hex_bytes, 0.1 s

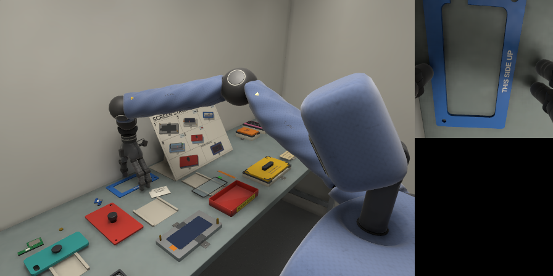R -315 604 995, 1 100 -1, 75 -1 -67, 121, tips 0 -73 177, 15 71 178, -15 71 178. Base. Camera 632, 0 39 92, 100 1 0

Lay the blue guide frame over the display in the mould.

8027FF812800800800334800800800800800800800800800800800800
